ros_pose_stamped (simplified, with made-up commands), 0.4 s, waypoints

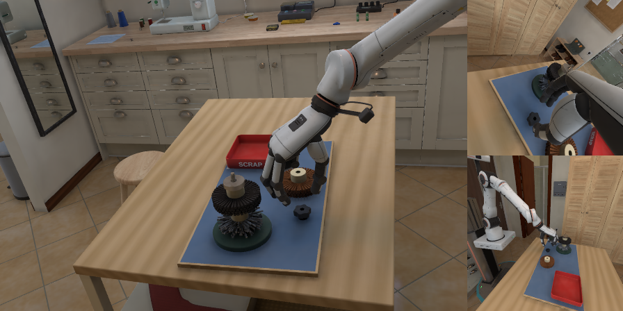R 625 -84 951, 0 -1 -100, 93 38 0, 54, tips 21 29 176, 34 104 178, 9 105 178, -14 59 89, -30 55 81. Camera 558 783 1558, 20 -85 -49, -98 -15 -14
pose: {position: {x: 0.6249, y: -0.0843, z: 0.9511}, orientation: {x: 0.559, y: 0.829, z: -0.002, w: 0.003}}
gripper: {position: 0.0541}
thumb: {thumb_x: 0.0213, thumb_y: 0.0289, thumb_z: 0.1763}
index: {index_x: 0.0340, index_y: 0.1040, index_z: 0.1782}
middle: {middle_x: 0.0092, middle_y: 0.1046, middle_z: 0.1777}
ring: {ring_x: -0.0139, ring_y: 0.0588, ring_z: 0.0889}
little: {little_x: -0.0305, little_y: 0.0554, little_z: 0.0810}

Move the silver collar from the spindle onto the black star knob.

pose: {position: {x: 0.6982, y: -0.0575, z: 1.0704}, orientation: {x: 0.563, y: 0.827, z: -0.003, w: 0.002}}
gripper: {position: 0.0546}
thumb: {thumb_x: 0.0214, thumb_y: 0.0293, thumb_z: 0.1763}
index: {index_x: 0.0340, index_y: 0.1043, index_z: 0.1782}
middle: {middle_x: 0.0092, middle_y: 0.1041, middle_z: 0.1777}
ring: {ring_x: -0.0139, ring_y: 0.0579, ring_z: 0.0931}
little: {little_x: -0.0296, little_y: 0.0555, little_z: 0.0846}
